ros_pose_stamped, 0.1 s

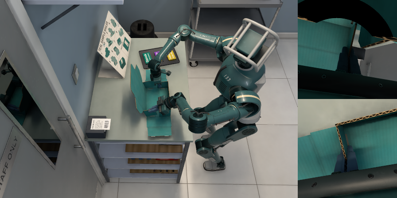R 492 -104 33, -19 0 -98, -6 100 1, 2. L 548 130 75, 82 4 -57, -5 100 0, 2. Base. Camera 517 1005 1438, 3 -58 -82, -100 -3 -1
right_pose: {position: {x: 0.4922, y: -0.1037, z: 0.0326}, orientation: {x: 0.030, y: -0.995, z: -0.002, w: 0.095}}
right_gripper: {position: 0.0022}
left_pose: {position: {x: 0.5484, y: 0.1296, z: 0.0750}, orientation: {x: -0.024, y: 0.887, z: 0.012, w: 0.461}}
left_gripper: {position: 0.0022}
base: {forward: 0.0000, left: 0.0000, turn_left: 0.000}

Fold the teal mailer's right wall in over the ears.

right_pose: {position: {x: 0.4922, y: -0.1050, z: 0.0256}, orientation: {x: 0.043, y: -0.995, z: 0.001, w: 0.086}}
right_gripper: {position: 0.0001}
left_pose: {position: {x: 0.5306, y: 0.1267, z: 0.0673}, orientation: {x: -0.031, y: 0.845, z: 0.017, w: 0.534}}
left_gripper: {position: 0.0001}
base: {forward: 0.0001, left: -0.0002, turn_left: 0.000}
